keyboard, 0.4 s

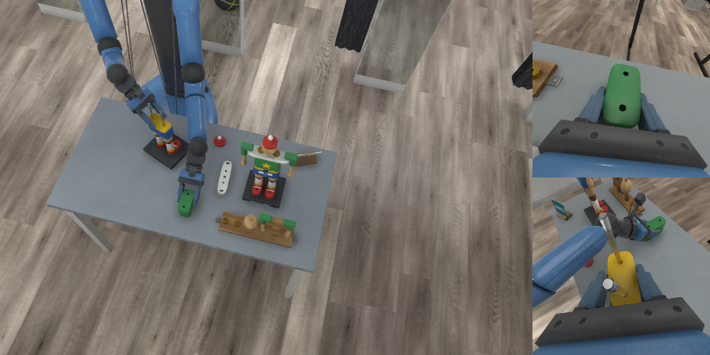R -351 1408 943, 58 70 -42, -58 0 -81, 51. L -235 1596 683, -18 56 -81, -98 0 22, 54. Base. Camera 1637, 5 89 45, 100 -5 0

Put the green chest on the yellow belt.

R> q1 z15 L> a9 r36 w6 e2 x10
